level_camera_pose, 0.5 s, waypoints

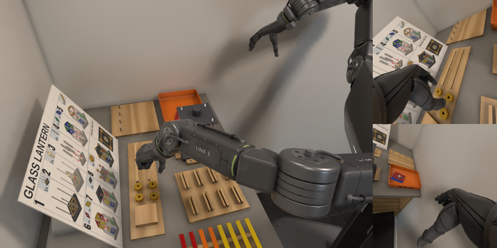R 283 444 960, 0 100 0, -85 0 53, 81, tips 13 -10 103, 18 89 104, 3 90 105, -11 90 102, -24 88 86. L -103 607 536, 0 100 0, 91 0 -41, 22, tips 13 -15 104, 13 -63 105, 5 -37 62, -8 -33 55, -18 -33 50. Base. Camera 695, -1 64 77, 100 1 0
R571611490500600500415500553081t500500500i500500500m500500500r500500500l500500500 L474652384500600500591500459022t500500500i500500500m500500500r500500500l500500500 B500500500

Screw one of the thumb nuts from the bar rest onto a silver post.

L473663382500600500586500449022t499500500i500499500m500500499r500499500
